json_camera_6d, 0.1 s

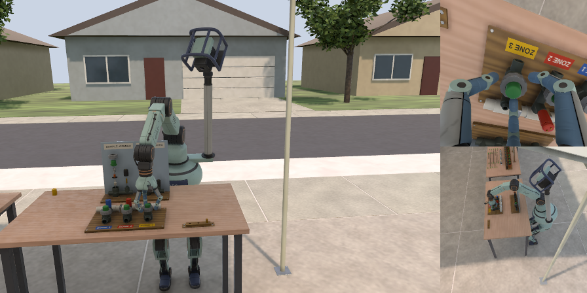R -327 272 1533, 0 97 23, -99 -3 11, 58, tips 0 -37 147, 32 19 147, -32 18 147. Base. Camera 685, -1 -97 -23
{"arm": {"position": [-0.327, 0.272, 1.533], "rotation": [-0.117, 0.227, -0.967, -0.993, -0.025, 0.114], "gripper": 0.058, "thumb": [0.000, -0.037, 0.147], "index": [0.032, 0.019, 0.147], "middle": [-0.032, 0.018, 0.147]}, "base": [0.000, 0.000, 0.000]}

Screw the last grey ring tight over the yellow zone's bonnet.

{"arm": {"position": [-0.327, 0.272, 1.533], "rotation": [0.338, 0.218, -0.915, -0.941, 0.084, -0.328], "gripper": 0.058, "thumb": [0.000, -0.038, 0.147], "index": [0.032, 0.019, 0.147], "middle": [-0.032, 0.018, 0.147]}, "base": [0.000, 0.000, 0.000]}
